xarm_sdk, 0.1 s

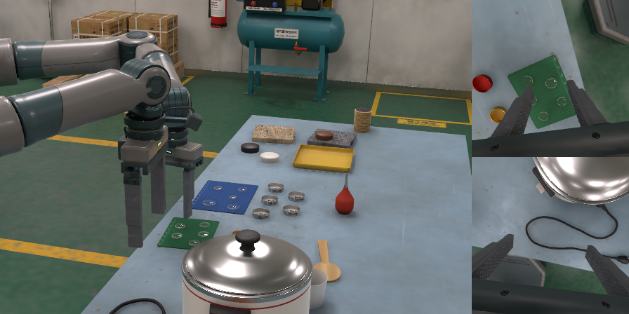R 684 -234 215, 0 0 -100, 0 -100 0, 128. L 639 123 78, 0 0 -100, -97 26 0, 60. Camera 1023 -1312 757, -16 93 -35, 98 17 2
right.set_servo_cartesian([684.0, -233.7, 215.3, 180.0, 0.1, 0.0])
right.set_gripper_position(850)
left.set_servo_cartesian([638.9, 122.7, 78.2, -179.9, 0.2, -104.9])
left.set_gripper_position(397)

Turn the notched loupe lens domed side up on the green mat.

right.set_servo_cartesian([684.1, -233.6, 215.2, 180.0, 0.1, 0.0])
left.set_servo_cartesian([638.5, 122.4, 121.3, -180.0, 0.2, -104.9])
